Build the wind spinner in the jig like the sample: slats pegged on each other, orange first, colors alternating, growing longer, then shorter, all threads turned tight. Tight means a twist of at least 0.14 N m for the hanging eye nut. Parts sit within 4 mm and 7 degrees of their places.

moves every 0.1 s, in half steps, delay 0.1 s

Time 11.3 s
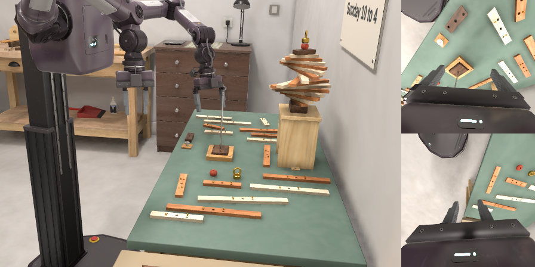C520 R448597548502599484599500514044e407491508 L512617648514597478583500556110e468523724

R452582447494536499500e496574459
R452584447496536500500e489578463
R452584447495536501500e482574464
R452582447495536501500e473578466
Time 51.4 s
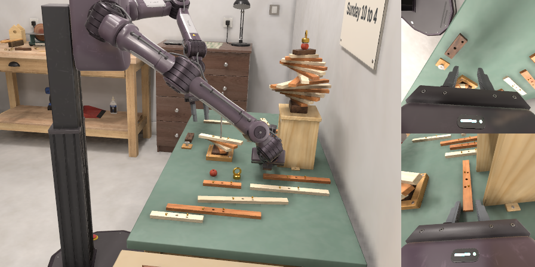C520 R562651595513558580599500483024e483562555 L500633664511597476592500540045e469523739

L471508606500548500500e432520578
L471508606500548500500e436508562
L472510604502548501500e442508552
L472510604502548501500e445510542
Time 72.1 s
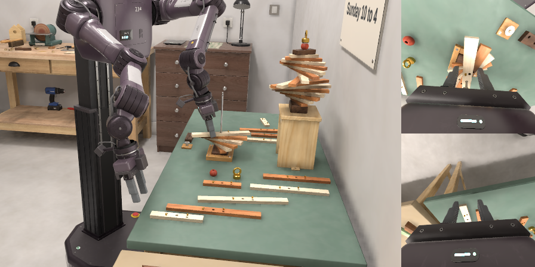C520 R457643512525597494526500597044e439564591 L512632616526597505483500599044e508516668

R499496502e475538507
Re474538506
Re473536507
Re473536507
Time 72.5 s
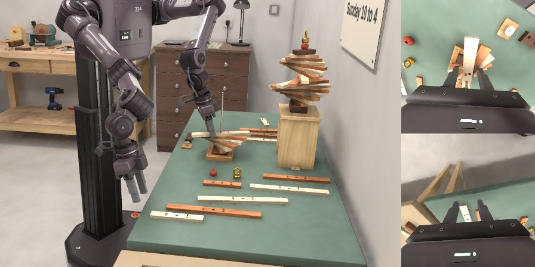C520 R457643512525597494526500597044e433573593 L512632616526597505483500599044e508516668

Re471534506
Re470532508
Re469530510
Re472528509
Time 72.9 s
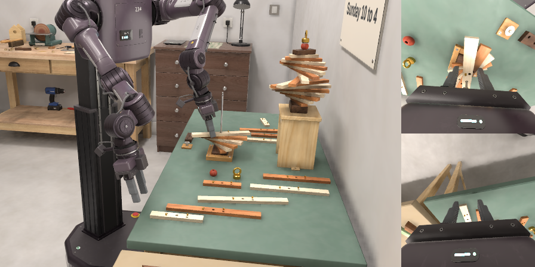C520 R457643512525597494526500597044e426581595 L512632616526597505483500599044e508516668

Re473524510
R501496503e476522509
Re479520509
Re479516509
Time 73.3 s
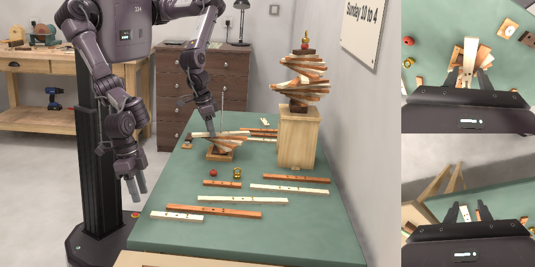C520 R457643512525597494526500597044e419587598 L512632616526597505484500599044e508516668

Re482512508
Re483512506
Re485510505
Re487508502
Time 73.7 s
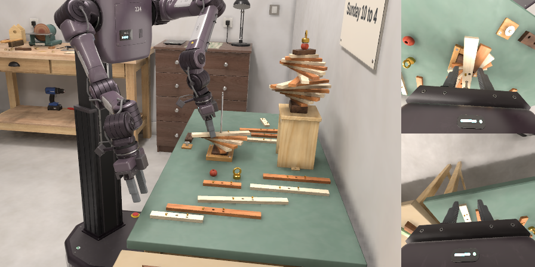C520 R457643512525597494526500597044e415590600 L512632616526597505483500599044e508516668

R499472502501490503500 L500486504
R500440500502478508500 L498468508498496499500
R502426497501468514500 L491460523500486496500
R501434498501462522500 L486462545501472494500
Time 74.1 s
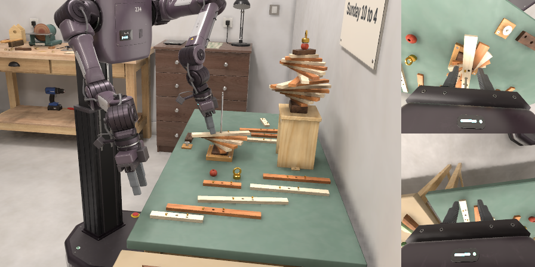C520 R458635512521598497515500599044e412590598 L511628617526596505481500598044e508514669

R499446497502456529500 L485468565501454494500
R498458496499452534500 L493476584502438497500
R497470494493448540500 L503484587500432500500
R498478492488444544500 L511486585499432502500
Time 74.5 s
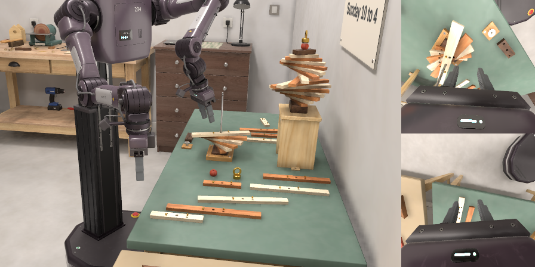C520 R457624510493600498475500597044e409583584 L509621634524595517440501580044e514510677

R499480490483442541500 L515488582498430503500
R500482488481440537500 L514488580498430503500
R502482485476440533500 L514488575499434502500
R506484482474438529500 L514488571497436501500e519486559
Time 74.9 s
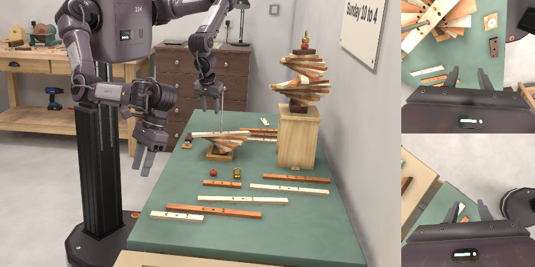C520 R458620507471593478439500579044e406580580 L512619649512596525411500545044e521511689

R509486484473438523500 L513490561497446501500e511478553
R512488484471438518500 L510492547499458502500
R513488485473438514500 L505496528500474500500
R515490486473436510500
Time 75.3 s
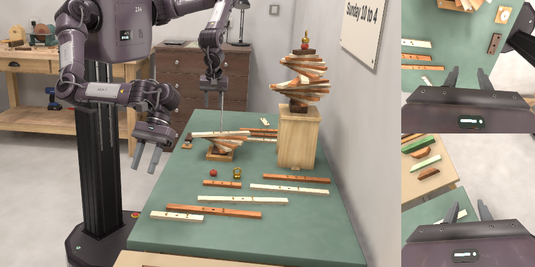C520 R460617502477578442407500536044e392580575 L514617661502597526400500507044e524509703

R516494488479436504500 L499498502
R513498494483436502500
R509500501488436500500
R506502506496436500500
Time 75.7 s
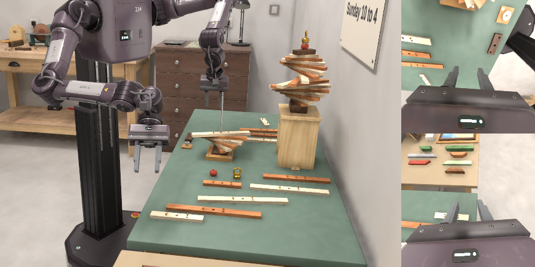C520 R464617501509569428401499487044e374577573 L514617661502596526400500507044e524509703

R504504509501436498500
R499510513506436501500e452488507
R492514518512436507500
R487518523517436510500 L501500503
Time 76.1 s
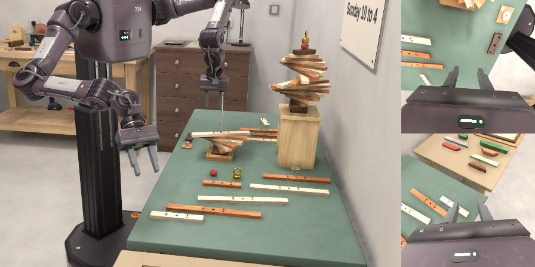C520 R464619503537571440415499447044e364575574 L514617661502596526400500507044e524509703

R481522526519436515500
R473524531521436524500
R466526536520438533500
R460528537519438539500
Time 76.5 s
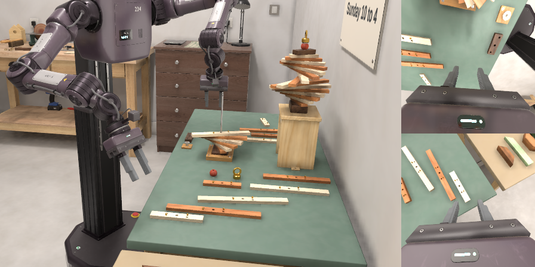C520 R457626509545586477455499410044e364567568 L514617661502596526400500507044e524509703

R469518526513456529500
R486504513506482513500
R496500507
hold
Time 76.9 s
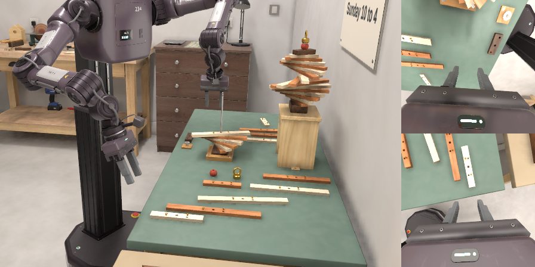C520 R453629512536593491475500403044e369564565 L514617661502596526400500507044e524509703

hold
Re506494494
Re500478488
Re496466484
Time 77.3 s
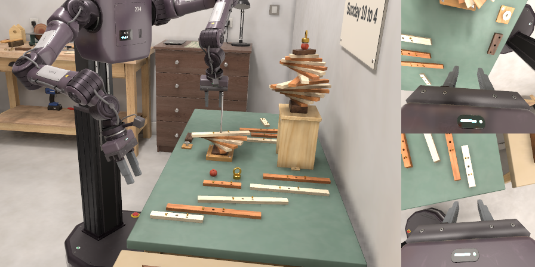C520 R453629512536593491474500403044e369562563 L514617661502596526400500507044e524509703

Re496464484
Re500466484
Re502466485
Re503470488
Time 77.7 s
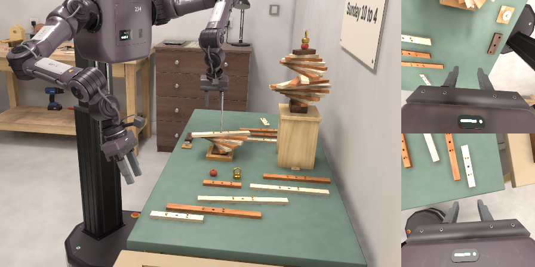C520 R453629512536593490474500403044e367553560 L514617661502596526400500507044e524509703

Re504472489
Re506472490
Re509472489
R500498504e508474491
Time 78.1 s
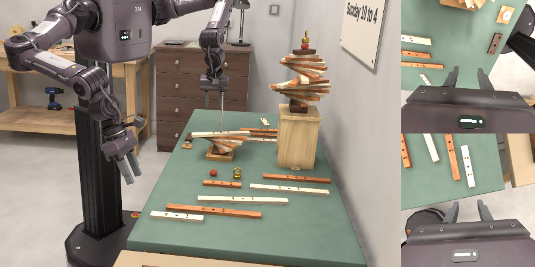C520 R453629512536593490474500403044e367546558 L514617661502596526400500507044e524509703

Re510474490
Re508478493
Re511478493
Re511476493
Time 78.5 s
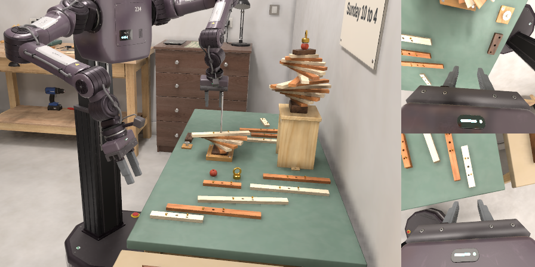C520 R453629512536593490474500403044e367541556 L514617661502596526400500507044e524509703

Re514476492
R500498504e513478494
Re512478495
Re515476495
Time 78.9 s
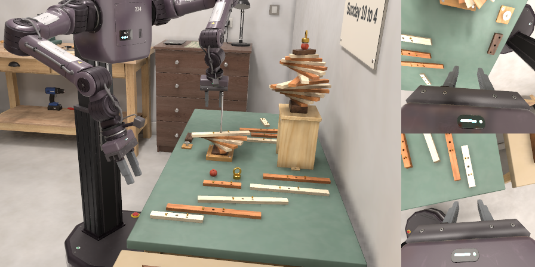C520 R453629512536593490474500403044e368535555 L514617661502596526400500507044e524509703

hold
hold
hold
hold
B501500502
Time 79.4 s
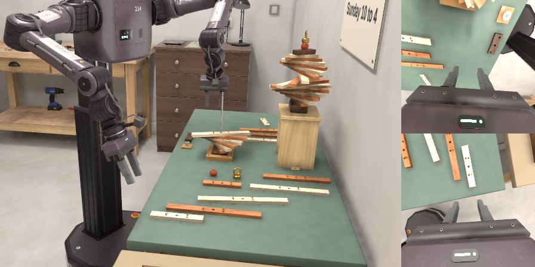C520 R453629512536593490474500403044e369533555 L514617661502596526400500507044e524509703

B508504512
B519510527
B529515541
B535518550
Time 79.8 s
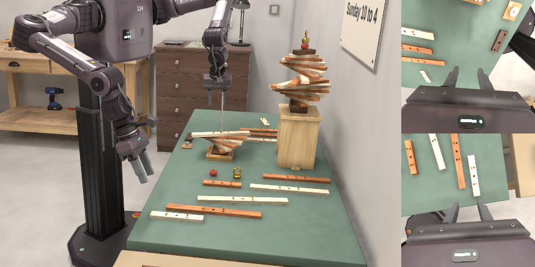C520 R467628514537593492479500402044e378533553 L520616666501596526400501502044e528509707

B537520553
R496496502500500500500 B534519549
B527515539
B517509525
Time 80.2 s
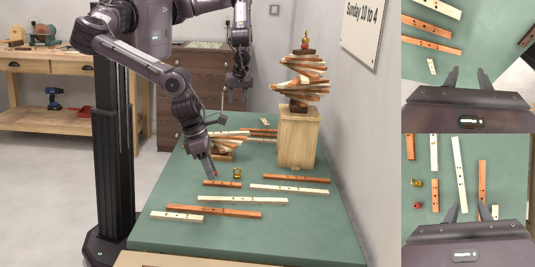C520 R516629525537593499496500400044e423533548 L543618684496596526401499485044e542508727

B506503510
hold
R495500497
hold
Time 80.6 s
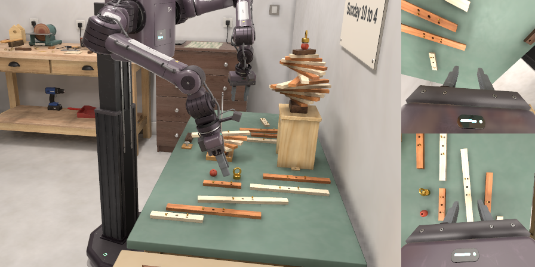C520 R518628527537593499498500400044e426533548 L543617686496597526401500483044e543508729

hold
hold
hold
hold
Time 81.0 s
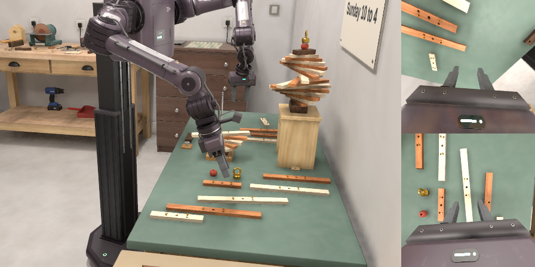C520 R520629527537593499498500400044e427533548 L544617685495596526401500483044e543509729

hold
hold
R500514504 L517510503500484500500
R503530506 L536522505500466500500
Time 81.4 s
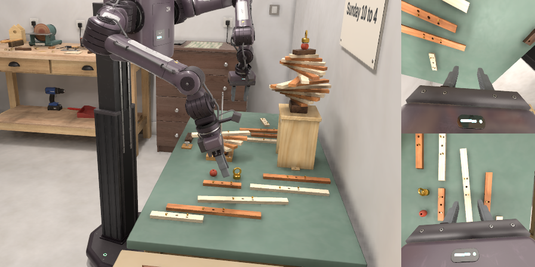C520 R519629526538593499498500400044e427533548 L543617685495596526402500482044e543508729

R503544506 L555532504500448500500
R503548506 L568540502500436500500
R501544505 L575544502498428499500
R500532504500498500500 L578544501498426499500
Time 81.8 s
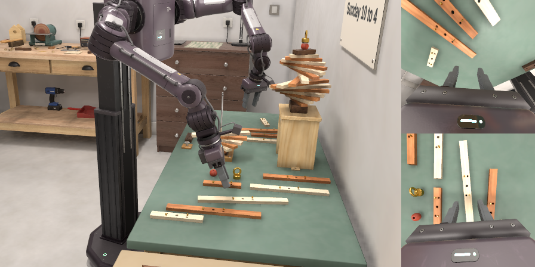C520 R520640527537593499498500400044e431538549 L559626685483596521422500437044e545518728

R498516503 L581546503498426499500
L581546500501426498500
L578544501501428498500
L571540502499436497500
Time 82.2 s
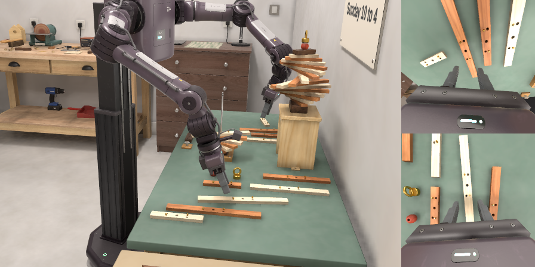C520 R520643527537593500499500400044e432539549 L577637686475596509468501405044e545531722

L556534503499452497500
L538526501499470497500
L518514501
L503502502498498499500
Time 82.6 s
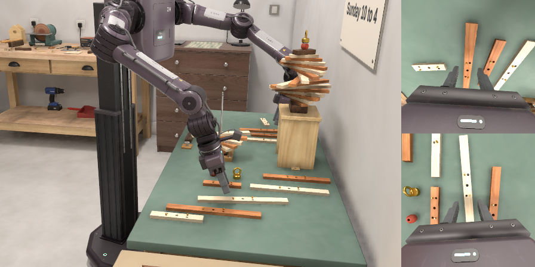C520 R520643527537593500499500400044e432539549 L586643685474597502493501400044e543540713

hold
hold
hold
hold
L493498505
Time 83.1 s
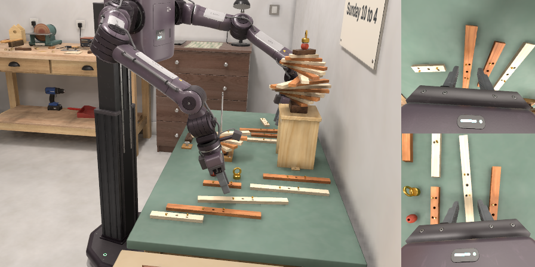C520 R520643527537593500499500400044e432539549 L587643685474597502493500400044e543540713

hold
R498498503
hold
hold
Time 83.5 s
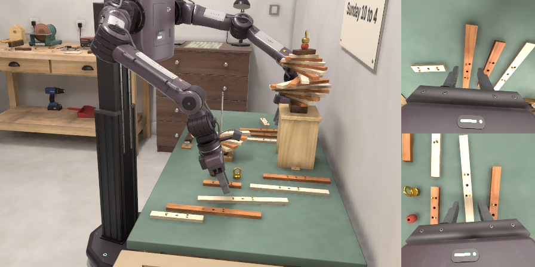C520 R520643527537593500499500400044e432539549 L586643685474597502493500400044e543540714

L495514504
L495530504
L494536506
L497532505
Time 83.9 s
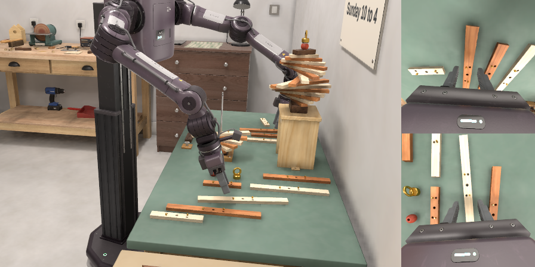C520 R520643527537593500499500400044e432539549 L586648686474597502493500400044e541545710

L495524504
L494514503
L494506503
hold
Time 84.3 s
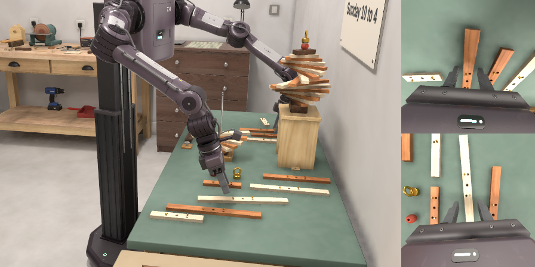C520 R520643527537593500499500400044e432539549 L586652686474597502493500400044e540549707

hold
L495496504500500500460
L495496504500500500460
L494498503500500500460
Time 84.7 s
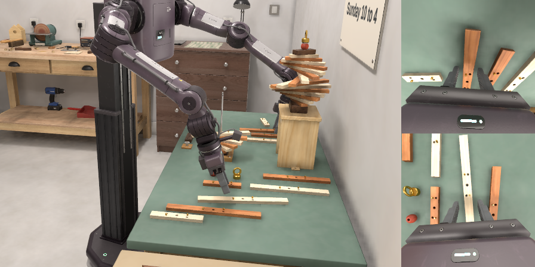C520 R520643527537593500499500400044e432539549 L587652686474597502493500400044e539549707

hold
hold
L494496506500500500467
hold
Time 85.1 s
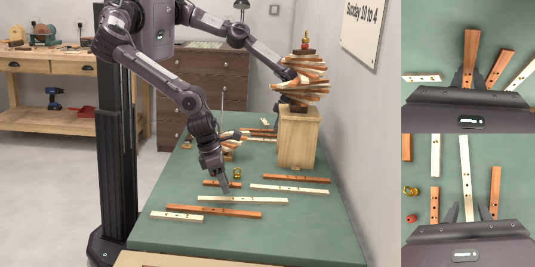C520 R520643527537593500499500400044e432539549 L586653686474596502493500400024e539549706

hold
L494494503
L492478502
L485460498500498500500
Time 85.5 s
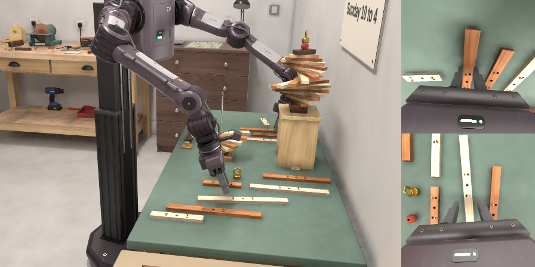C520 R520643527537593500499500400044e432539549 L586652686474596502493500400023e539549707

L470442485500494500500
L454432471499492502500
L442428457499490502500
R499498502 L433432448501488503500e508456523
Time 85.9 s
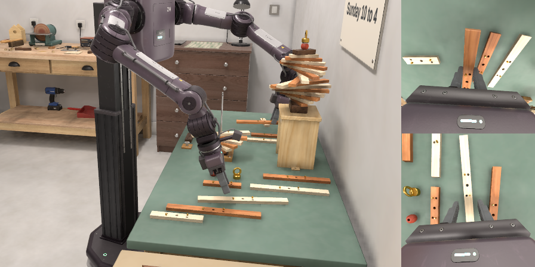C520 R520643528537593500499500400044e432539549 L580639680474597501498500400023e544538718

L431432444501488503500e507452508
L433432445501488503500e502452501
L434434446500488504500e501458494
L436434447498488503500e498460492
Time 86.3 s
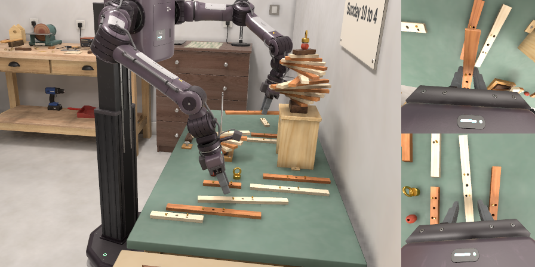C520 R520643527537593500499500400044e433539549 L566624667473596499507501400023e545527724

L435434444499488502500e498460487
L436434442499488502500e496464479
L437434441499488502500e494462471
L436436442500488504500e492464470
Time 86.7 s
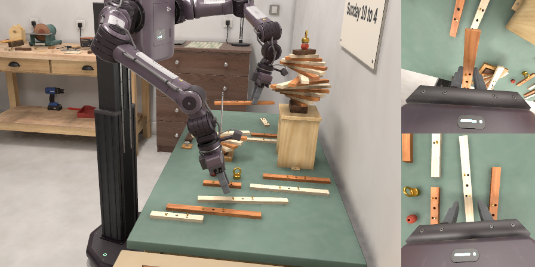C520 R520643527537593500499500400044e433539549 L551608652472596495518500402023e544516722

L436434442500488504500e490462466
L436434442498490503500e489466463
L438436439499486502500e488472461
L443442435500480500500e488482456
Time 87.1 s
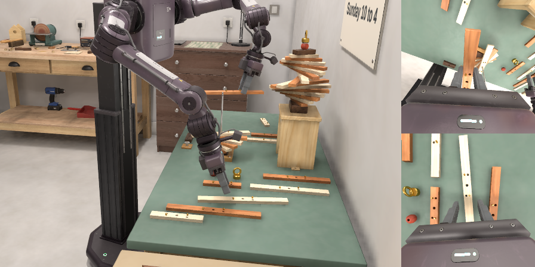C520 R520643527537593500499500400044e433539549 L537594638471595492527500404023e542508715

L450454434500478496500e487490451
L458468437500476496500e486494448
L469488450502478497500
L481504466502484497500
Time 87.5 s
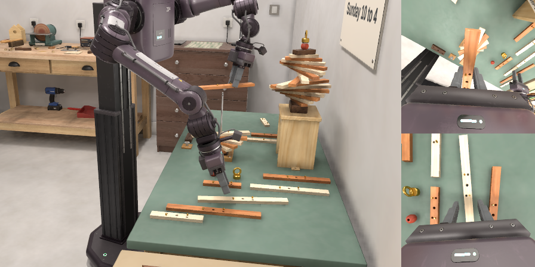C520 R520643527537593500499500400044e433539549 L528587624476596489543501410023e540506706

L492508486
L498502499
L500500504498500499500
hold
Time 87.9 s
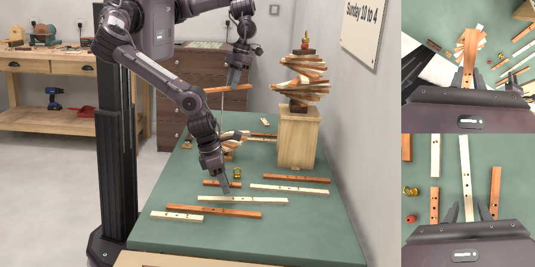C520 R520643527537593500499500400044e433539549 L528588621477597488546500411023e539507704

L498498503
hold
hold
L501500503
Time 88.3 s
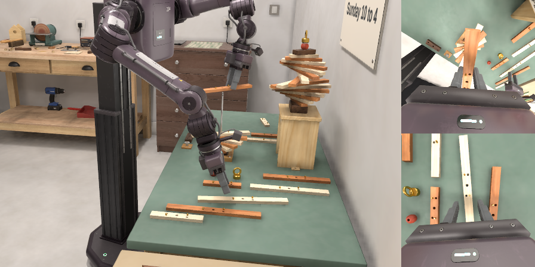C520 R520643527537593500499500400044e433539549 L527588621477597488546500411023e539507704

L502500504
hold
hold
hold
R498512503 L501500503
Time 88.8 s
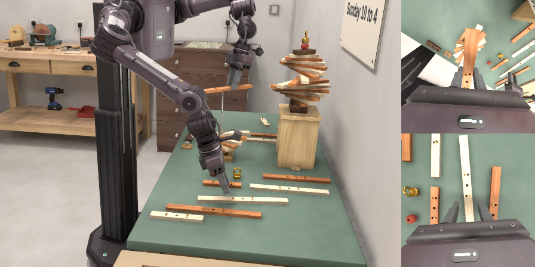C520 R520643527537593500499500400044e433539549 L528588621477597488546500411023e539507704

R500528504 L501504503
R501534503 L500510504
R502532501 L500516504
R498524503 L498528503
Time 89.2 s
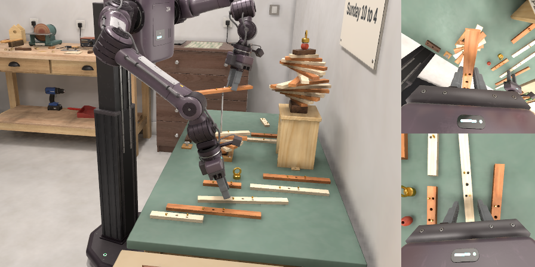C520 R521649527537593500499500400044e436542550 L528590621477597488546500411023e540509704

R498512503498500499460 L498542503
R496504502498500499460 L498560503
R499500502500500500460 L498574503
R499498502500500500460 L499582502
